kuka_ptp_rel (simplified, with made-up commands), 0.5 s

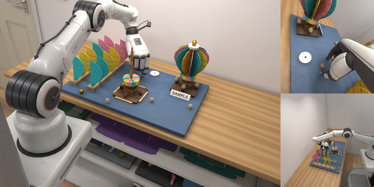R joints 2 64 48 -64 118 101, 707 -130 918, 1 0 -100, -76 -65 -1, 24, tips 22 35 176, 22 98 178, 9 62 105, -14 57 94, -30 55 85. Torso joints 589. Base. Camera -405 -441 1613, 78 21 -59, 30 -95 5

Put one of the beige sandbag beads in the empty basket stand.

PTP_REL {A1 0.05, A2 1.78, A3 -0.16, A4 1.11, A5 -2.06, A6 1.65}
GRIP(14.7)
SET_thumb({thumb_x 0.0, thumb_y 6.4, thumb_z 0.0})
SET_index({index_x 0.5, index_y -6.9, index_z 0.3})
